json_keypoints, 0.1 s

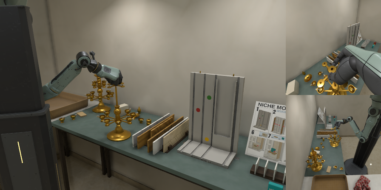R 179 -462 1163, 62 -18 -76, -29 -96 -1, 13, tips 19 34 148, 21 77 150, 8 54 75, -14 51 67. Base. Camera -1175 -429 1484, 95 -14 -29, -15 -99 -3
{"arm": {"points": [104.3, -440.2, 1254.8, 183.7, -445.9, 1163.5, 174.2, -477.3, 1163.1], "thumb": [19.0, 33.7, 148.2], "index": [20.6, 77.0, 149.5], "middle": [8.2, 54.2, 75.5], "ring": [-13.5, 51.4, 67.2]}, "base": [0.0, 0.0, 0.000]}

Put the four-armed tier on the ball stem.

{"arm": {"points": [104.2, -440.5, 1249.6, 181.8, -452.1, 1158.3, 176.1, -471.2, 1158.1], "thumb": [24.2, 72.5, 132.3], "index": [27.6, 41.8, 134.5], "middle": [8.2, 53.5, 76.1], "ring": [-13.5, 50.6, 67.7]}}
